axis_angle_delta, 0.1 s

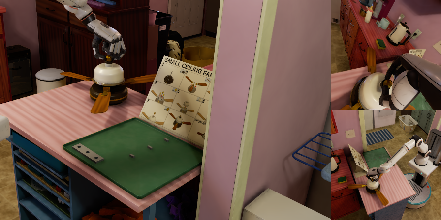R 742 -169 183, 1 0 -100, 33 -94 1, 9, tips 22 44 154, 27 85 155, 9 64 89, -14 61 80, -31 59 72. Base. Camera -764 -1047 765, 84 33 -42, 39 -92 6

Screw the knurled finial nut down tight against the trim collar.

position: -0.3 -0.1 -0.6; rotation: 0.07 0.60 -0.80 0.9; gripper: 0.0; thumb: 0.8 1.6 -0.7; index: 0.1 -1.3 -0.6; middle: 0.0 -0.1 0.0; ring: 0.0 0.0 0.0; little: 0.1 0.0 0.0
base: 0.0 0.0 0.0
